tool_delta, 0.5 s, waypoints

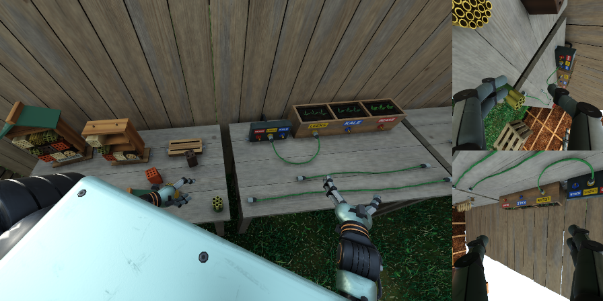R 414 544 215, 45 28 85, -89 7 45, 126, tips 0 -75 146, 12 74 147, -12 74 147. L -156 697 274, 62 61 49, 34 -77 54, 66, tips 0 42 146, 12 -41 147, -12 -41 146. Base. Camera 841, 0 83 56, 100 0 0

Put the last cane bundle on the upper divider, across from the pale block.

R500500500t500500500i500500500m500500500 L454494531534485438500t500499500i500500500m500500500 B500500500
